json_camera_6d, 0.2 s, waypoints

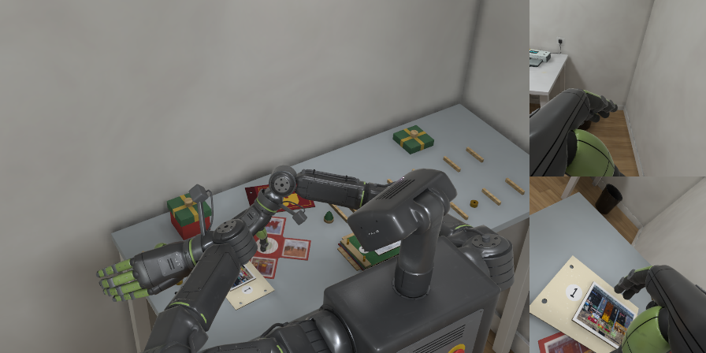R -45 197 1918, -5 72 69, -83 35 -43, 82, tips 15 -2 125, 23 95 125, 6 95 125, -10 40 66, -21 40 60. L -250 163 1418, -60 16 79, 73 -30 62, 96, tips 15 12 123, 21 -106 124, 4 -106 125, -13 -107 122, -28 -104 102. Base. Camera 2250, 0 -77 -64
{"right": {"position": [-0.045, 0.197, 1.918], "rotation": [0.548, 0.597, -0.586, -0.834, 0.345, -0.429], "gripper": 0.082, "thumb": [0.015, -0.002, 0.125], "index": [0.023, 0.095, 0.125], "middle": [0.006, 0.095, 0.125], "ring": [-0.010, 0.040, 0.066], "little": [-0.021, 0.040, 0.060]}, "left": {"position": [-0.250, 0.163, 1.418], "rotation": [-0.337, -0.939, -0.064, 0.727, -0.303, 0.616], "gripper": 0.096, "thumb": [0.015, 0.012, 0.123], "index": [0.021, -0.106, 0.124], "middle": [0.004, -0.106, 0.125], "ring": [-0.013, -0.107, 0.122], "little": [-0.028, -0.104, 0.102]}, "base": [0.000, 0.000, 0.000]}

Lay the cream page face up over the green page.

{"right": {"position": [-0.069, 0.212, 1.911], "rotation": [0.543, 0.550, -0.634, -0.840, 0.358, -0.409], "gripper": 0.082, "thumb": [0.015, -0.002, 0.125], "index": [0.023, 0.094, 0.126], "middle": [0.006, 0.095, 0.125], "ring": [-0.011, 0.040, 0.066], "little": [-0.021, 0.040, 0.060]}, "left": {"position": [-0.250, 0.164, 1.417], "rotation": [-0.335, -0.940, -0.064, 0.728, -0.302, 0.616], "gripper": 0.096, "thumb": [0.015, 0.012, 0.123], "index": [0.021, -0.106, 0.124], "middle": [0.004, -0.106, 0.125], "ring": [-0.013, -0.107, 0.122], "little": [-0.028, -0.104, 0.102]}, "base": [0.000, 0.000, 0.000]}
